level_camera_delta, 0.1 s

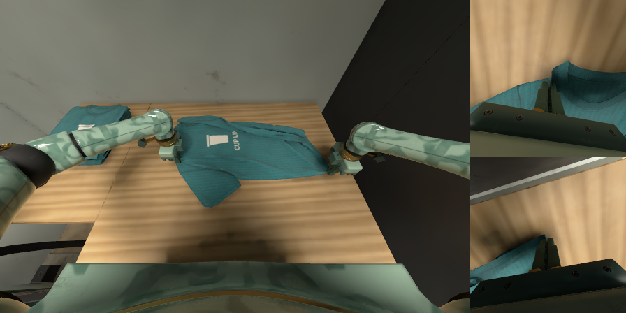R 382 543 307, 0 100 1, -1 1 -100, 3. L -238 546 368, -1 100 0, -1 0 100, 4. Base. Head 0 55. Camera 564, 0 82 57, 100 0 0

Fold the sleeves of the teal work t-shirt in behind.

R500500500500500500540 L500500500500500500498 B500500500
